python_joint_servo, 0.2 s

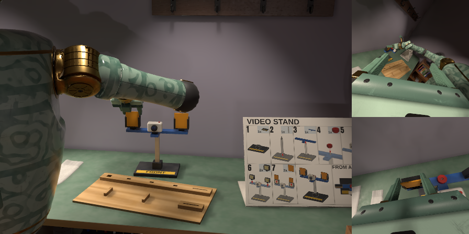R joints 50 65 -54 112 53 -80 -92, 554 -391 246, 71 -21 -67, -28 -96 0, 51. L joints 53 49 -31 119 -72 60 -32, 407 83 486, 3 -99 -10, -92 -7 39, 110. Torso joints 400. Camera -889 -308 626, 95 -17 -27, -17 -99 1
right.servo_j([0.872, 1.134, -0.935, 1.951, 0.917, -1.394, -1.612])
right.gripper.move(0.051)
left.servo_j([0.924, 0.850, -0.548, 2.074, -1.250, 1.048, -0.562])
left.gripper.move(0.110)
torso.move(0.400)

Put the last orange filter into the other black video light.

right.servo_j([0.872, 1.133, -0.936, 1.950, 0.916, -1.393, -1.612])
right.gripper.move(0.066)
